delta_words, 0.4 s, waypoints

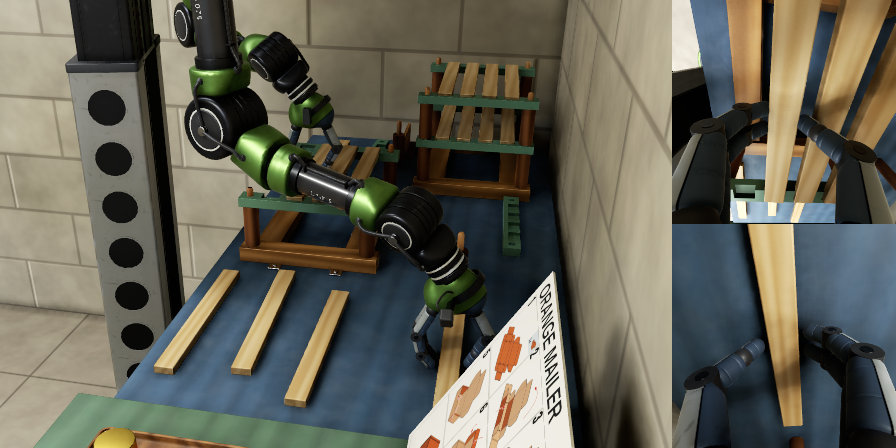R 173 668 945, 0 100 0, -98 0 21, 41, tips 0 -30 145, 12 28 147, -12 28 147. L -46 545 1438, 3 100 -1, 98 -3 -20, 26, tips 0 22 145, 12 -22 146, -12 -22 146. Base. Camera 688, 0 43 91, 100 0 0

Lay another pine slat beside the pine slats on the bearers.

R right 1 down 2 close 11t500505500i500495500m500495500 L up 1 close 13t500501500i500499500m500499500 B500500500
